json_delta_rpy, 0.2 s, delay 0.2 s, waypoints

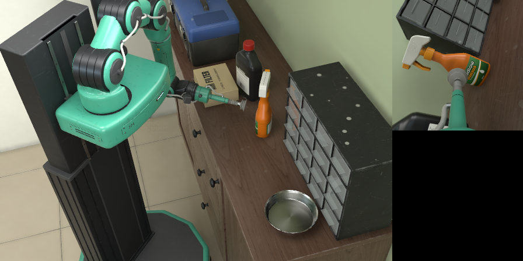R 273 400 96, 96 24 -16, -2 -51 -86, 40. Camera 833 -687 1185, -42 58 -70, 85 51 -8

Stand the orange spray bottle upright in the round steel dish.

{"arm": {"position": {"x": 1.4, "y": -2.5, "z": -0.5}, "rotation": {"roll": -0.1, "pitch": 0.0, "yaw": -0.5}}}
